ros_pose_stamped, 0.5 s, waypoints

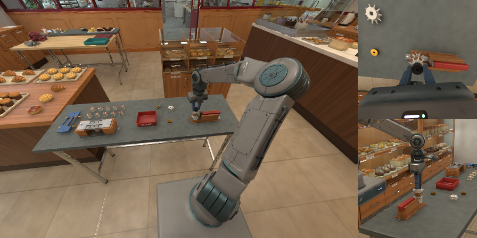R 546 -61 114, 0 0 -100, 15 -99 0, 29. Base. Camera 1 137 637, 66 -11 -74, -16 -99 0
pose: {position: {x: 0.5464, y: -0.0612, z: 0.1138}, orientation: {x: 0.997, y: 0.076, z: 0.000, w: 0.000}}
gripper: {position: 0.0287}
base: {forward: 0.0000, left: 0.0000, turn_left: 0.000}

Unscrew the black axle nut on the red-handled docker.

pose: {position: {x: 0.5455, y: -0.0612, z: 0.1121}, orientation: {x: 0.997, y: 0.074, z: 0.000, w: 0.003}}
gripper: {position: 0.0485}
base: {forward: -0.0001, left: 0.0000, turn_left: 0.000}
